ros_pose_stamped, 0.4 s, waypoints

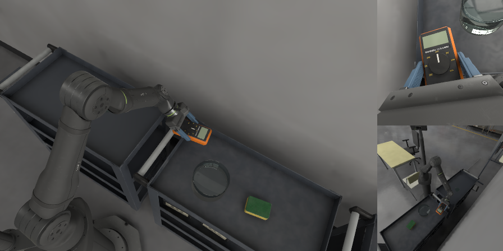R 567 285 94, 56 -42 -71, -60 -80 0, 80. Camera 349 -269 1102, 18 49 -85, 97 -25 6
pose: {position: {x: 0.5669, y: 0.2850, z: 0.0935}, orientation: {x: 0.877, y: -0.292, z: 0.362, w: 0.121}}
gripper: {position: 0.0798}

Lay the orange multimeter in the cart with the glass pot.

pose: {position: {x: 0.6260, y: 0.2202, z: 0.0696}, orientation: {x: 0.877, y: -0.287, z: 0.366, w: 0.121}}
gripper: {position: 0.0696}
